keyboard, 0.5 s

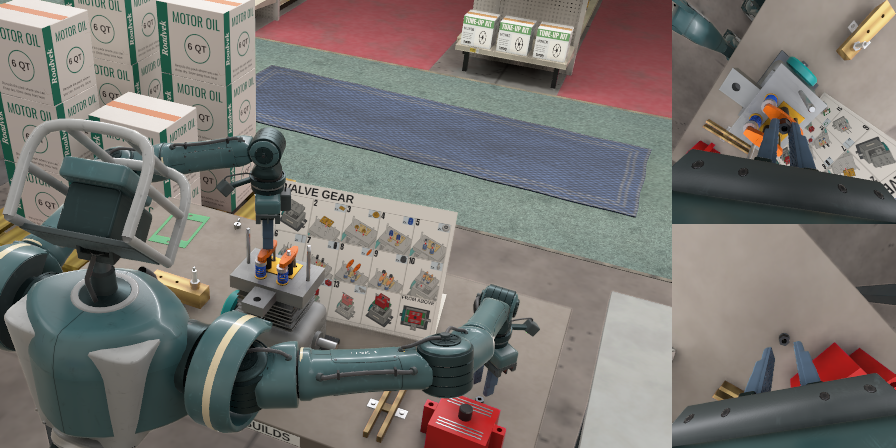R 350 1108 1156, 0 100 1, 50 0 -87, 28. L -96 878 1305, 0 100 1, -8 -1 100, 15. Base. Camera 1165, 3 54 84, 100 -5 0

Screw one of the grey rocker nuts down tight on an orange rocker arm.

L> a1 z11
